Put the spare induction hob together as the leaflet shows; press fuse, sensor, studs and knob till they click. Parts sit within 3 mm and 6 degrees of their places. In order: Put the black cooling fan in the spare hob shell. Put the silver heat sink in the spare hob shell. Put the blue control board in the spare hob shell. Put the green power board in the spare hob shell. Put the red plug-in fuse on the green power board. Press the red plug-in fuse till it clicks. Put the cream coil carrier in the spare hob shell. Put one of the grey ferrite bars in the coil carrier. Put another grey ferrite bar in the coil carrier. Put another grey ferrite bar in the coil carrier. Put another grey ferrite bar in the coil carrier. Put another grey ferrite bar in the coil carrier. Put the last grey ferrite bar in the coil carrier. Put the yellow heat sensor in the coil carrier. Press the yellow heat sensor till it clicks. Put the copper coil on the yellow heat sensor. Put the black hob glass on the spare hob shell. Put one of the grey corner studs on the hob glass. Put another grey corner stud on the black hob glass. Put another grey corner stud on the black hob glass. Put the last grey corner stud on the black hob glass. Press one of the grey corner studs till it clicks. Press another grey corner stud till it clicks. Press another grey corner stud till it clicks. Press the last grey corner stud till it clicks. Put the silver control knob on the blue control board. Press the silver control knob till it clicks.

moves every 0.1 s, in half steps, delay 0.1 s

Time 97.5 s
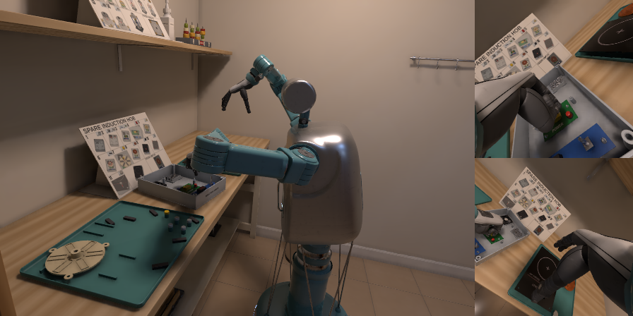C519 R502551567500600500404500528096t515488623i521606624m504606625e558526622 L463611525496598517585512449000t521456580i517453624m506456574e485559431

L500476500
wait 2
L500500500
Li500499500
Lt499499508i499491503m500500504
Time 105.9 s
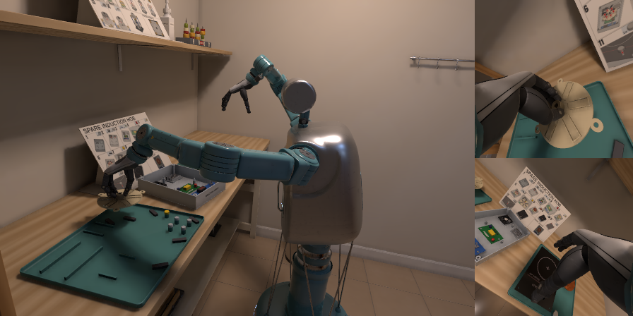C519 R502551567500600500404500528096t515488623i521606624m504606625e558526622 L411607463500600500599500514015t516467623i524438625m506436625e492560417

L548500621499508498500e478476551
L553500618500506500500
L558498614502506499500
L562500613502506499500
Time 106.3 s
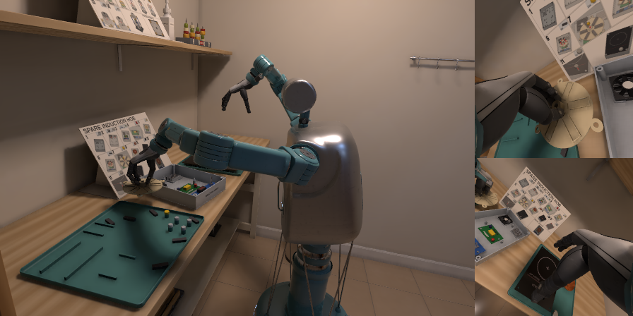C519 R502551567500600500404500528096t515488623i521606624m504606625e558526622 L422608489500600500600500509015t516467623i524438625m506436625e487556427

L564502612500506500500e482484564
L565508610500508500500e485480572
L565514608499508498500
L556522592501506497500
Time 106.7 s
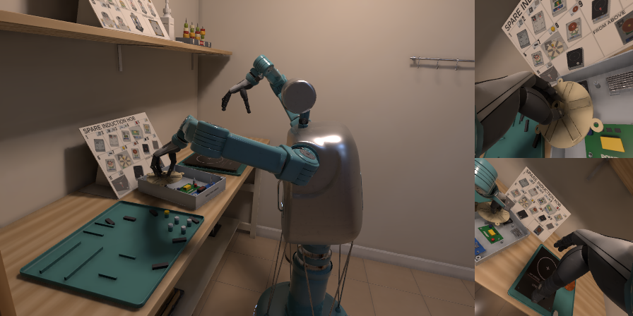C519 R502551567500600500404500528096t515488623i521606624m504606625e558526622 L438609515500600500600500504015t516467623i524438625m506436625e483553446

L542530567502504499500
L525532540
L512524517
L504514505
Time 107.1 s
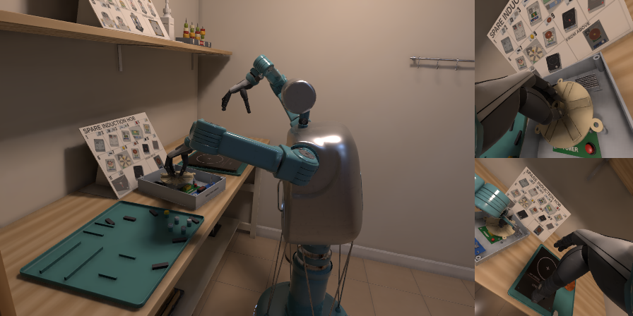C519 R502551567500600500404500528096t515488623i521606624m504606625e558526622 L444615526500600500600500502015t516467623i524438625m506436625e481555454

L500508500
L500504500
hold
hold
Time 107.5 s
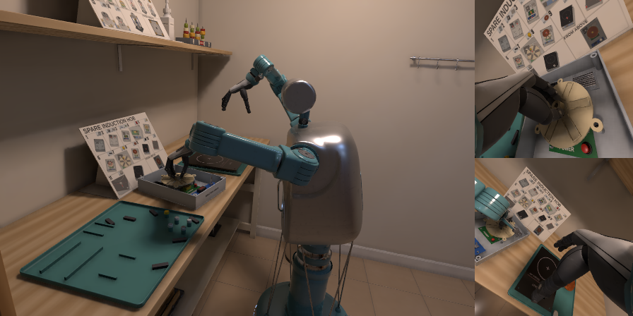C519 R502551567500600500404500528096t515488623i521606624m504606625e558526622 L444616526500600501600500502015t516467623i524438625m506436625e481556454

hold
L500500500501506504500
L500504500500512506500
L502506499501510504500
L500504500501504502500
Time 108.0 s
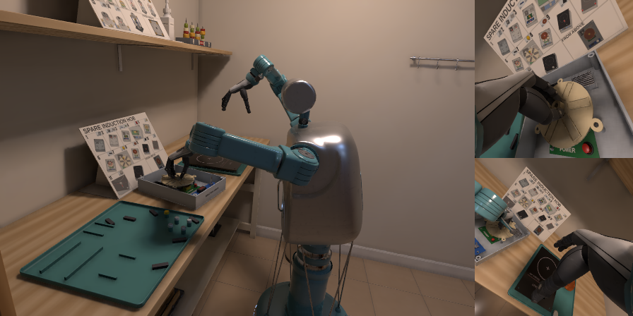C519 R502551567500600500404500528096t515488623i521606624m504606625e558526622 L444617526498600501600502497015t516467623i524438625m506436625e481556453

L501506502e501498502
L501508502e501498502
L500508500e500500500
L499510498
